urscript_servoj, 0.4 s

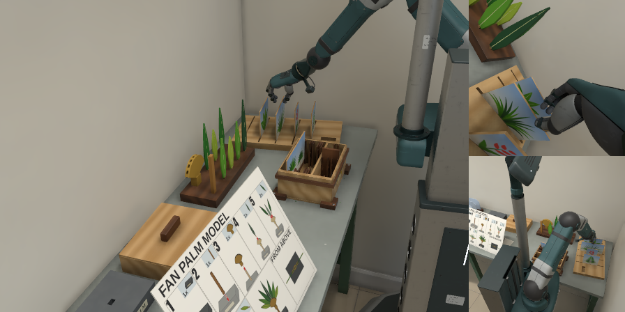R joints -67 40 102 -11 -32, 314 593 150, 40 12 -91, -5 99 12, 20, tips 15 30 125, 21 64 126, 4 64 126. Torso joints 688. Base. Camera -1238 283 833, 83 26 -50, 27 -96 -5
servoj([-1.1739, 0.6931, 1.7867, -0.1946, -0.5615])
rq_move(202)
set_thumb([0.015, 0.030, 0.125])
set_index([0.021, 0.064, 0.126])
set_middle([0.004, 0.064, 0.126])
set_torso([0.688])
set_base([0.000, 0.000, 0.0000])

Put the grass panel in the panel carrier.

servoj([-1.1731, 0.7616, 1.7764, -0.2555, -0.5711])
set_thumb([0.016, 0.029, 0.125])
set_middle([0.004, 0.065, 0.126])
set_base([0.000, 0.000, -0.0003])
